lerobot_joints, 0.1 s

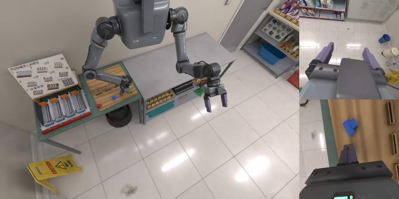R joints 9 40 -93 97 -27 -85 15, 85 -258 899, 9 -47 -88, -98 -20 0, 5. L joints 33 2 -9 105 19 -86 -10, 675 220 1427, 78 0 -62, 0 -100 0, 94. Torso joints 738. Base. Camera 853 -270 2075, -46 20 -87, 33 94 4
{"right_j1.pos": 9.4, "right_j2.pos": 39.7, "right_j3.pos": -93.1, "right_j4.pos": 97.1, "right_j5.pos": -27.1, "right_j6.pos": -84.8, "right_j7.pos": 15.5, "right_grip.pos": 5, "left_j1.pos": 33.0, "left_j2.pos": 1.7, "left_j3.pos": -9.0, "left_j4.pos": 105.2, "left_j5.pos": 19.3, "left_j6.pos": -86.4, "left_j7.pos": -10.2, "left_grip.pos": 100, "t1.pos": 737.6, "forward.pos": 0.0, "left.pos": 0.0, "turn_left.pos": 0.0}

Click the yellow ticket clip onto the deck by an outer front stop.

{"right_j1.pos": 8.8, "right_j2.pos": 40.4, "right_j3.pos": -92.2, "right_j4.pos": 98.5, "right_j5.pos": -27.5, "right_j6.pos": -85.7, "right_j7.pos": 15.2, "right_grip.pos": 0, "left_j1.pos": 32.9, "left_j2.pos": 1.7, "left_j3.pos": -9.1, "left_j4.pos": 105.2, "left_j5.pos": 19.3, "left_j6.pos": -86.4, "left_j7.pos": -10.2, "left_grip.pos": 100, "t1.pos": 737.7, "forward.pos": 0.0, "left.pos": 0.0, "turn_left.pos": 0.0}
